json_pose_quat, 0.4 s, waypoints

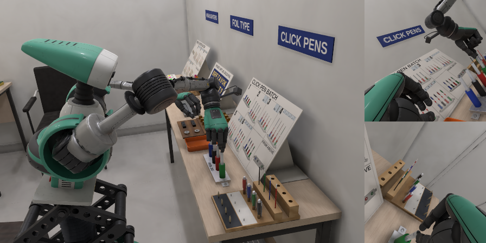R 540 -123 933, -1 -5 -100, -3 -100 5, 0, tips 15 35 125, 16 55 126, 6 44 70, -10 41 63, -21 40 57. L 503 195 939, 44 -52 -74, -56 48 -67, 8, tips 15 -35 125, 21 -58 125, 4 -59 126, -12 -59 122, -28 -61 110. Base. Camera 301 -1034 1446, 11 91 -40, 98 -16 -8
{"right": {"position": [0.540, -0.123, 0.933], "rotation": [0.025, 1.000, -0.013, -0.005], "gripper": 0.000, "thumb": [0.015, 0.035, 0.125], "index": [0.016, 0.055, 0.126], "middle": [0.006, 0.044, 0.070], "ring": [-0.010, 0.041, 0.063], "little": [-0.021, 0.040, 0.057]}, "left": {"position": [0.503, 0.195, 0.939], "rotation": [0.106, -0.370, 0.855, -0.348], "gripper": 0.008, "thumb": [0.015, -0.035, 0.125], "index": [0.021, -0.058, 0.125], "middle": [0.004, -0.059, 0.126], "ring": [-0.012, -0.059, 0.122], "little": [-0.028, -0.061, 0.110]}, "base": [0.000, 0.000, 0.000]}

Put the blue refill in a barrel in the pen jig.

{"right": {"position": [0.558, -0.159, 0.956], "rotation": [0.030, 0.999, -0.013, -0.006], "gripper": 0.018, "thumb": [0.015, 0.024, 0.124], "index": [0.014, 0.071, 0.125], "middle": [0.006, 0.044, 0.073], "ring": [-0.010, 0.041, 0.066], "little": [-0.021, 0.039, 0.059]}, "left": {"index": [0.021, -0.058, 0.126]}}
